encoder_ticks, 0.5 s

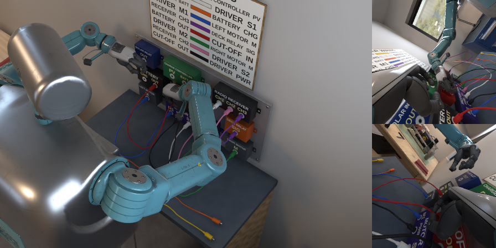R joints 60 7 -62 64 75 -51 -49, 541 69 170, 23 15 -96, 9 98 18, 0, tips 18 37 106, 19 54 108, 6 45 65. L joints 43 45 -34 84 120 -63 -83, 512 186 273, 31 -53 -79, 0 83 -55, 10, tips 17 -29 106, 18 -65 108, 6 -44 74. Torso joints 451. Base. Camera -295 -671 1308, 52 42 -74, 64 -77 0
2729,2131,1344,2776,2903,1469,1491,0,18,37,106,19,54,108,6,45,65,2537,2563,1665,3001,3408,1334,1100,10,17,-29,106,18,-65,108,6,-44,74,451,0,0,2048

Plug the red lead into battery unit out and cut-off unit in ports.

2746,2187,1320,2893,2875,1460,1601,11,18,28,107,18,65,107,6,43,74,2453,2751,1559,3298,3054,1681,1605,11,18,-29,106,17,-65,108,6,-44,74,452,0,0,2048
